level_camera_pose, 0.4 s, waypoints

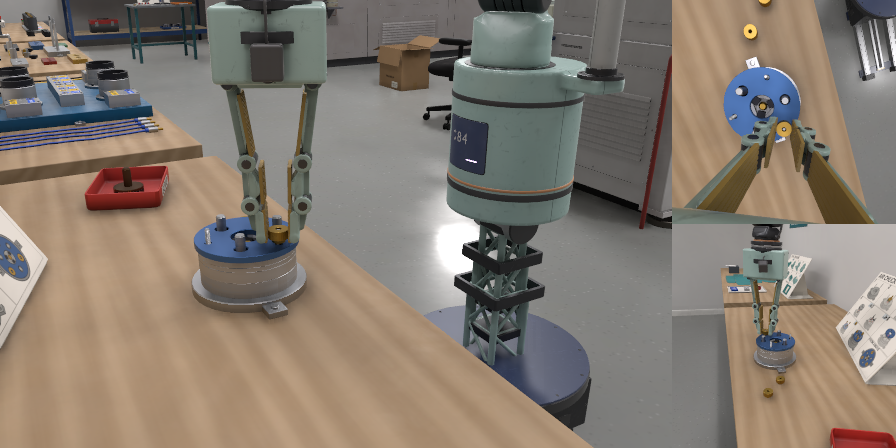R -70 281 718, 0 100 0, 100 0 2, 23. Camera 1231, 0 37 93, 100 1 0
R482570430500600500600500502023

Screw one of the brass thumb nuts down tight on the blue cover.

R482571430500600500600500496034
